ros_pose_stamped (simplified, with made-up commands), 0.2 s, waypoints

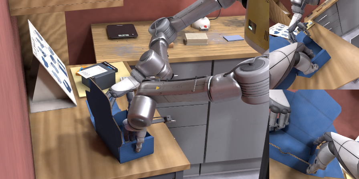R 681 -6 71, 18 2 -98, 97 13 18, 92, tips 10 0 135, 25 106 137, 7 110 134, -11 104 132. L 664 191 49, 0 1 -100, -1 100 1, 5, tips 17 -42 134, 24 -64 135, 6 -61 136, -11 -60 131. Base. Camera 985 1333 911, -23 -85 -47, -96 27 -1
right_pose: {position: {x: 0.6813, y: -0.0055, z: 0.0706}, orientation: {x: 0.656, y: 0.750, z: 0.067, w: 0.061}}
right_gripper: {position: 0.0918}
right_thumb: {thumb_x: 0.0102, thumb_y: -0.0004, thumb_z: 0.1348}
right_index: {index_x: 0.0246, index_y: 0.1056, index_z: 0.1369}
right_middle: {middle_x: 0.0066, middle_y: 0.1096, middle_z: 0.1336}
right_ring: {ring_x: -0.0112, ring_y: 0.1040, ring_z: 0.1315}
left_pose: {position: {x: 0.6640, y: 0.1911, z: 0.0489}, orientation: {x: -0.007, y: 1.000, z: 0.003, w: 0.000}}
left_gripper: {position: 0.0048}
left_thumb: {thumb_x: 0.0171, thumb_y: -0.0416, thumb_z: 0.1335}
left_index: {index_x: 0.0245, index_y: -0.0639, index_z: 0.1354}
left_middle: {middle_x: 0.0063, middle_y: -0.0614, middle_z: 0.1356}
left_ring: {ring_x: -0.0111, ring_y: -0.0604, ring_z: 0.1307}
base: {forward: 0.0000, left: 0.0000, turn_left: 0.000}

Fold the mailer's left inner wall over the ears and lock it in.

right_pose: {position: {x: 0.6820, y: -0.0067, z: 0.0616}, orientation: {x: 0.657, y: 0.750, z: 0.055, w: 0.048}}
right_gripper: {position: 0.0751}
right_thumb: {thumb_x: 0.0096, thumb_y: 0.0085, thumb_z: 0.1357}
right_index: {index_x: 0.0247, index_y: 0.1059, index_z: 0.1371}
right_middle: {middle_x: 0.0066, middle_y: 0.1031, middle_z: 0.1356}
right_ring: {ring_x: -0.0112, ring_y: 0.1038, ring_z: 0.1316}
left_pose: {position: {x: 0.6646, y: 0.1913, z: 0.0480}, orientation: {x: -0.006, y: 1.000, z: 0.003, w: -0.001}}
left_gripper: {position: 0.0000}
left_thumb: {thumb_x: 0.0191, thumb_y: -0.0515, thumb_z: 0.1305}
left_index: {index_x: 0.0231, index_y: -0.0562, index_z: 0.1331}
left_middle: {middle_x: 0.0062, middle_y: -0.0593, middle_z: 0.1348}
left_ring: {ring_x: -0.0111, ring_y: -0.0604, ring_z: 0.1306}
base: {forward: 0.0001, left: 0.0001, turn_left: 0.000}
